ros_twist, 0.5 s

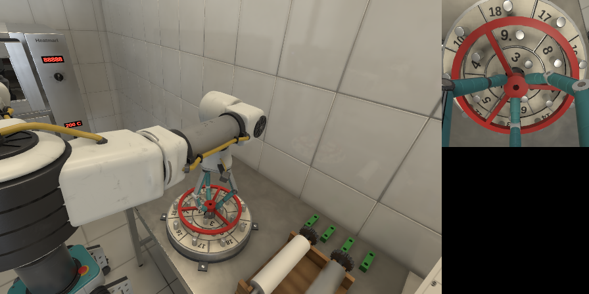R 361 -547 81, -1 3 -100, -40 92 3, 29, tips 0 -19 198, 18 11 199, -19 11 199. Base. Camera 6 -819 543, 70 50 -51, 61 -79 7

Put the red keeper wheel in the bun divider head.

twist: {linear: {x: -0.001, y: 0.001, z: -0.026}, angular: {x: 0.00, y: 0.00, z: 0.00}}
gripper: {position: 0.014}
thumb: {thumb_x: 0.000, thumb_y: 0.000, thumb_z: 0.000}
index: {index_x: -0.003, index_y: 0.002, index_z: 0.000}
middle: {middle_x: 0.001, middle_y: 0.002, middle_z: 0.000}
cmd_vel: {linear: {x: 0.000, y: 0.000}, angular: {z: 0.000}}
